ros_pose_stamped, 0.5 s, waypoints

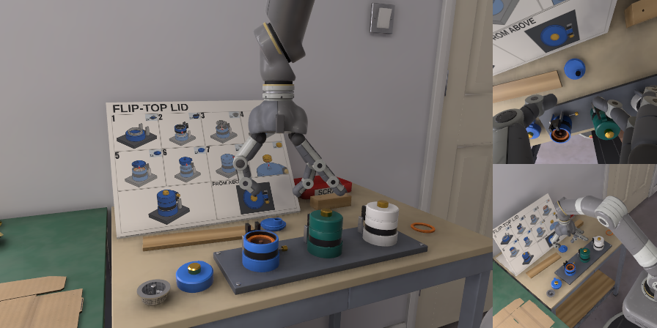R 630 -67 101, 0 0 -100, -52 -85 0, 63, tips 0 -43 169, 30 121 160, 0 43 172, -30 120 162. Base. Camera 93 319 303, 84 -50 -22, -51 -86 0
pose: {position: {x: 0.6298, y: -0.0674, z: 0.1014}, orientation: {x: -0.962, y: 0.273, z: 0.000, w: 0.000}}
gripper: {position: 0.0626}
thumb: {thumb_x: 0.0000, thumb_y: -0.0433, thumb_z: 0.1688}
index: {index_x: 0.0303, index_y: 0.1213, index_z: 0.1601}
middle: {middle_x: 0.0000, middle_y: 0.0426, middle_z: 0.1720}
ring: {ring_x: -0.0303, ring_y: 0.1196, ring_z: 0.1616}
base: {forward: 0.0000, left: 0.0000, turn_left: 0.000}

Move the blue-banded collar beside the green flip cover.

pose: {position: {x: 0.5606, y: 0.0021, z: 0.1230}, orientation: {x: -0.930, y: 0.367, z: 0.002, w: -0.001}}
gripper: {position: 0.0645}
thumb: {thumb_x: 0.0000, thumb_y: -0.0451, thumb_z: 0.1698}
index: {index_x: 0.0303, index_y: 0.1249, index_z: 0.1566}
middle: {middle_x: 0.0000, middle_y: 0.0425, middle_z: 0.1724}
ring: {ring_x: -0.0303, ring_y: 0.1237, ring_z: 0.1575}
base: {forward: 0.0002, left: 0.0000, turn_left: 0.000}
